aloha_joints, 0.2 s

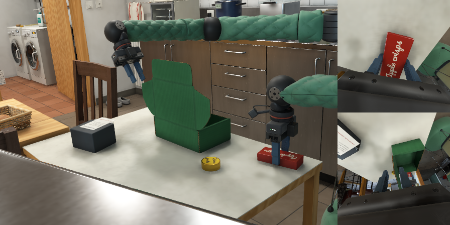R joints 91 57 -84 65 122 -95 -86, 889 -526 215, -7 56 -82, -99 -13 0, 30. L joints 87 30 -97 108 -96 83 7, 700 1 19, 0 0 -100, -95 -31 0, 55. Torso joints 510. Camera 1503 698 529, -49 -81 -32, -84 54 -8
[1.514, 0.527, -1.686, 1.891, -1.677, 1.443, 0.114, 0.50, 1.589, 0.992, -1.459, 1.139, 2.130, -1.652, -1.500, 0.28, 0.510]

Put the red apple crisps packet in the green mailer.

[1.515, 0.526, -1.686, 1.893, -1.678, 1.443, 0.117, 0.47, 1.589, 0.992, -1.459, 1.139, 2.131, -1.653, -1.499, 0.28, 0.510]
